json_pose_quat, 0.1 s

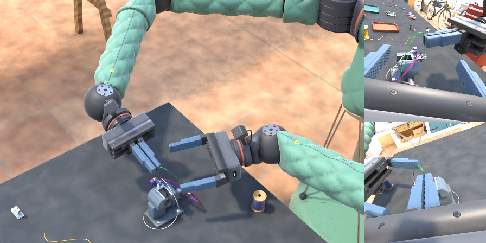R 828 -228 915, 14 97 -19, 98 -16 -8, 2. L 783 -192 904, 83 -54 -11, -54 -84 0, 110. Camera 1305 328 1724, -52 -51 -68, -70 71 0
{"right": {"position": [0.828, -0.228, 0.915], "rotation": [0.434, -0.603, -0.482, -0.465], "gripper": 0.002}, "left": {"position": [0.783, -0.192, 0.904], "rotation": [0.188, 0.715, -0.213, 0.639], "gripper": 0.110}}

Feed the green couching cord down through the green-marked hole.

{"right": {"position": [0.829, -0.226, 0.909], "gripper": 0.006}}
